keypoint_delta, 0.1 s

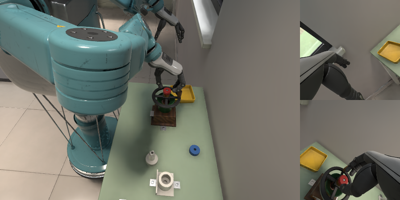R 71 414 441, 0 100 1, 98 0 -19, 33, tips 15 23 124, 24 71 125, 6 71 126. L 92 403 750, 0 100 0, -100 0 7, 96, tips 15 12 123, 21 -106 124, 4 -106 125. Base. Camera 1387, 2 74 67, 100 -2 0

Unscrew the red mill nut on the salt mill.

R500501501515499518487499477t501500500i500500500m500500500 L500500500500500500500500500
